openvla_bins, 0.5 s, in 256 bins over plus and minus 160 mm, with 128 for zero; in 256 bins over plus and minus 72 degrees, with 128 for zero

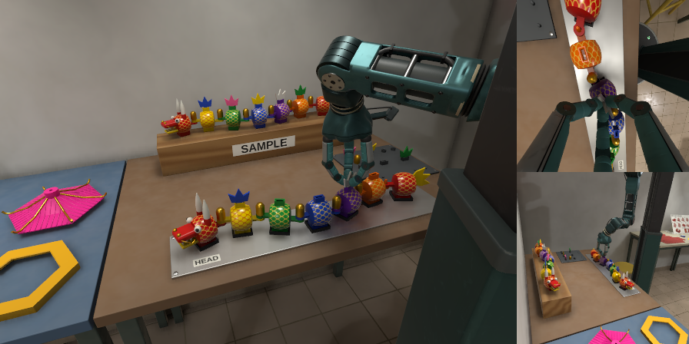R 184 12 615, 13 90 41, -33 43 -84, 2, tips 0 -8 152, 11 6 153, -7 4 152. Base. Camera 1187, -5 -88 -47

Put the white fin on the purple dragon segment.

128 128 128 128 128 128 40 128 118 129 137 133 130 118 134 130 128 128 128
